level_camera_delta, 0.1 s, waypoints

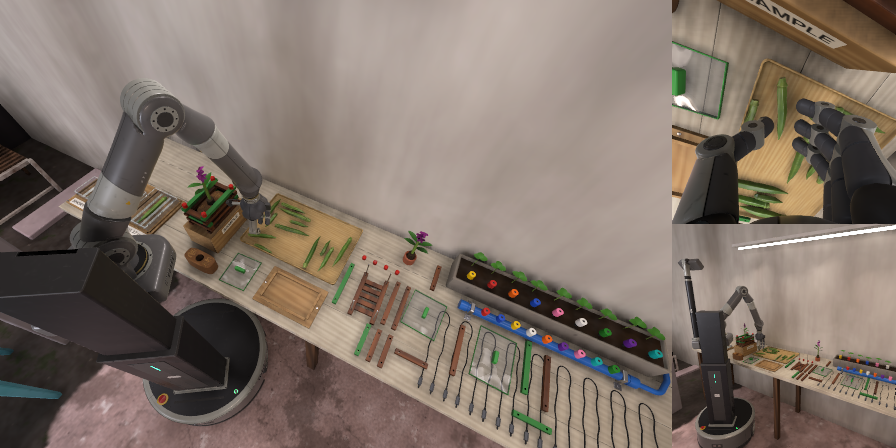R -257 1054 737, 0 100 0, 9 0 100, 27, tips 0 -26 176, 30 24 178, 0 25 178, -30 24 178. Base. Camera 1139, 5 81 58, 100 -6 0

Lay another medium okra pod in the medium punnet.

R498515496500500500499t500500500i500500500m500499500r500500500 B500500500
